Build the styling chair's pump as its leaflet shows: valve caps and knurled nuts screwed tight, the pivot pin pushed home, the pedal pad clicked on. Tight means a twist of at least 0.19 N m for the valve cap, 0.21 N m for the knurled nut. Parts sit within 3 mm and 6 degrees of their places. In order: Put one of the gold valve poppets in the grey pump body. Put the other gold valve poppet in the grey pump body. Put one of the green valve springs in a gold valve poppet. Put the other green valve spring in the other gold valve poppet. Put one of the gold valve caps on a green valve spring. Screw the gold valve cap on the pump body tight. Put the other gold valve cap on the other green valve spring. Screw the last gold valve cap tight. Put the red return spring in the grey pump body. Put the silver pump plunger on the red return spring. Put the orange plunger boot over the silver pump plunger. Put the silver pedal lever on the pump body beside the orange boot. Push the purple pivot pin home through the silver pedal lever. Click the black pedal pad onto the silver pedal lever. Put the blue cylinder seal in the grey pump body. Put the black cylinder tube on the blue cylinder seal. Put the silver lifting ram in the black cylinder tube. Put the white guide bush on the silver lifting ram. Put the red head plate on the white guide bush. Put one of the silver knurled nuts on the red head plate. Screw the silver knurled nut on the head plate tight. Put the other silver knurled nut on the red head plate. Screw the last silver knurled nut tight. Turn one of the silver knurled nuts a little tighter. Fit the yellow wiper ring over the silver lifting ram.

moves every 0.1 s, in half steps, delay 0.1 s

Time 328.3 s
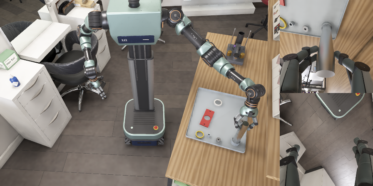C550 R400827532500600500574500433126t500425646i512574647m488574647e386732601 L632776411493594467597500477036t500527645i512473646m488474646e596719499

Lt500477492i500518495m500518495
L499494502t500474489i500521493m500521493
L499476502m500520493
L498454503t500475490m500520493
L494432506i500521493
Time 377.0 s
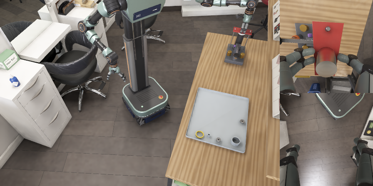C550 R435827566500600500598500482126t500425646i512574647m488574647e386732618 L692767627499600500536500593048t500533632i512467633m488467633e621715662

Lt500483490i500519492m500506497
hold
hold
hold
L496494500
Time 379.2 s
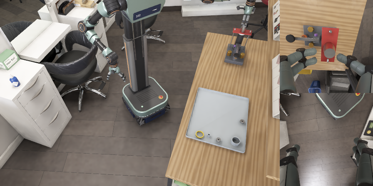C550 R434827566500600500598500482126t500425646i512574647m488574647e386732618 L687748625500600500535500594040t500530631i512472631m488473631e623710665

L409500469499490502500t500501499i500503499m500502499
L412500468499490502500t500496498i500501497m500502498
L426502472499490502500t500502500i500503499m500502500
L446502481t500496499i500502499
L473500491499496502500t500491497i500507498m500506498
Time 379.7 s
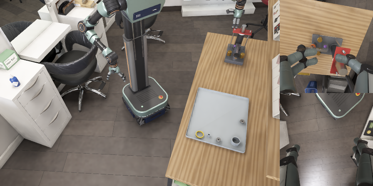C550 R434827567500600500598500482126t500425646i512574647m488574647e386732618 L667749617501600501526499597038t500528629i512473631m488474630e620711677

Lt500498500i500501500m500501500
Lt500498499i500503499m500503499
Lt500504502i500498501m500498501
Lt500502501
hold
hold
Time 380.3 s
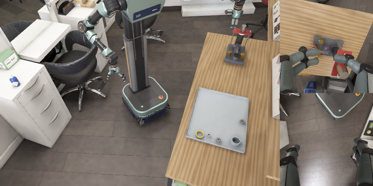C550 R434827567500600500598500482126t500425646i512574647m488574647e386732618 L665749616500600500525500597033t500526629i512475630m488476630e620711678

L499498502
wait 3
B502499498
B509497493
B518495485
B528491477
B538488469
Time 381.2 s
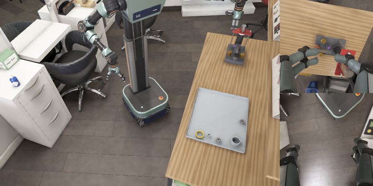C550 R433827565500600499598500480126t500425646i512574647m488574647e386732616 L665749610500600500527500596033t500526629i512475630m488475630e622711672

B545485464
B553482457
B558480453
B561479449
B564478447
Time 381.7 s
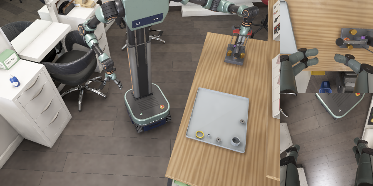C550 R427827547500600500594500467126t500425646i512574647m488574647e387732605 L663749558500600500541500591033t500526629i512475630m488475630e629711627

B565477446
B564477447
B561478448
B558480451
B553482456
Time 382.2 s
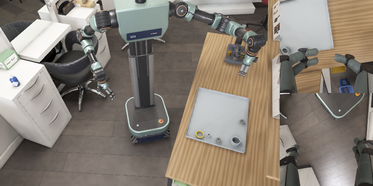C550 R414827524500600500586500448126t500425646i512574647m488574647e387732589 L647749488500600501558500582033t500526629i512475630m488475630e627711562

B548484460
B540487467
B533489473
B522493482
B513496489
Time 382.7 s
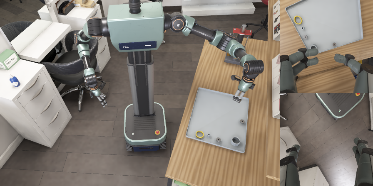C550 R402827510500600500578500437126t500425646i512574647m488574647e384732579 L628749442500600501569499573033t500526629i512475631m488475630e619710519

hold
hold
hold
hold
hold
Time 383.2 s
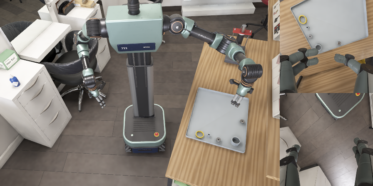C550 R401827510500600500577500436126t500425646i512574647m488574647e384732578 L626749438500600500570500571033t500526629i512475631m488475630e618710514

hold
hold
hold
hold
Lt500501501i500499501m500499501
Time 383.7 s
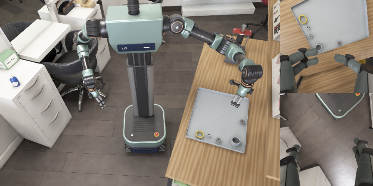C550 R401827509500600500576500436126t500425646i512574647m488574647e384732578 L625749437500600500570500571033t500526629i512475631m488475630e617711513

Lt500509509i500491509m500490509
Lt500526517i500474516m500473516
Lt500538516i500460515m500460515
Lt500538507i500465508m500465508
Lt500522501
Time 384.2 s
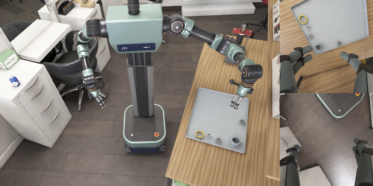C550 R401827509500600500576500436126t500425646i512574647m488574647e384732578 L625749437500600500570500571081t500549646i512451646m488450646e617711513

Lt500513498i500489499m500489499
hold
hold
L505518507t500492500i500507500m500507500
L513540514t500488500i500512500m500512500
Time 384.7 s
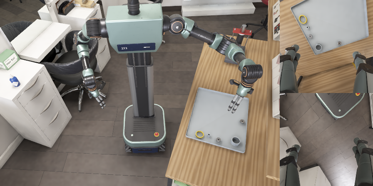C550 R401827509500600500577500436126t500425646i512574647m488574647e384732578 L625749437500600500570500571126t500575646i512426647m488426647e617711513

L521564519t500488499
L526582524t500491499i500509499m500510499
L531594527t500493499i500510499m500510499
L532596528t500494500i500511499m500511499
L531596527t500495500i500511500m500512500
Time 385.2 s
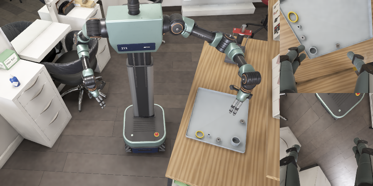C550 R401827509500600500576500436126t500425646i512574647m488574647e384732578 L631768442500600501570500571099t500559645i512442647m488443647e619711520

L531598527t500494500i500513500m500513500
L533596526t500493500i500513500m500513500
L533588523t500492500i500512500m500512500
L531572515t500491500i500512500m500512500
L528552507498498499500t500491500i500512500m500512500
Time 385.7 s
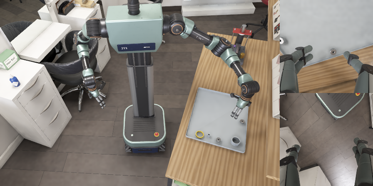C550 R401827509500600500576500436126t500425646i512574647m488574647e384732578 L640794449500600500570500571072t500550645i512460646m488461646e614721522

L521532503499490497500t500491500i500512500m500511500
L516518500501482498500t500489500i500505500m500505500
L517514498500472500500t500488500i500504500m500504500
L523516497498466499500t500488500i500502500
L525516493498466499500t500498500i500503500m500503500
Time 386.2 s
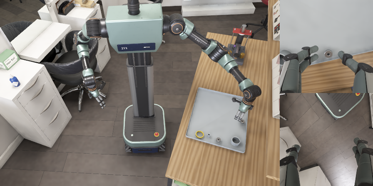C550 R401827509500600500577500436126t500425646i512574647m488574647e384732578 L647804449499600500560500580045t500535645i512473646m488473646e610727517

L526514492500466500500t500491498i500510498m500510498
L522510494501472498500t500498500i500501500m500501500
L514506496499482497500t500489498i500506499m500506499
L505502499498490499500t500500501i500496501m500495501
Lm500496501
